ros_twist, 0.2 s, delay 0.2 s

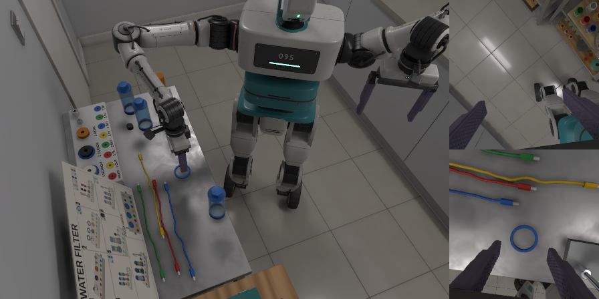R 407 -308 934, 0 0 -100, -85 -53 0, 78. L 325 297 1228, 0 0 -100, 0 -100 0, 128. Base. Camera 1058 -17 1962, -57 -11 -81, -20 98 0

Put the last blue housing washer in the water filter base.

right_twist: {linear: {x: 0.002, y: -0.001, z: -0.155}, angular: {x: 0.00, y: 0.00, z: 0.00}}
right_gripper: {position: 0.078}
left_twist: {linear: {x: 0.000, y: 0.000, z: 0.000}, angular: {x: 0.00, y: 0.00, z: 0.00}}
left_gripper: {position: 0.128}
cmd_vel: {linear: {x: 0.000, y: 0.000}, angular: {z: 0.00}}
